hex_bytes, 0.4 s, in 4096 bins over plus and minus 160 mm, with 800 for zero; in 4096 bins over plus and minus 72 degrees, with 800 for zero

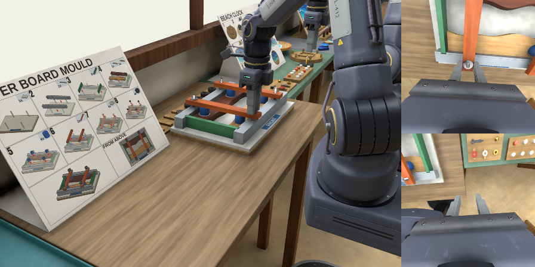R 380 323 1301, 0 100 0, 50 0 87, 36. L 148 416 985, 0 100 0, 50 0 86, 27. Base. Camera 515, 0 45 89, 100 0 0

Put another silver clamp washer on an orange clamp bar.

80A7E8807800800800AB77FD8087EB800800800A7D800800800
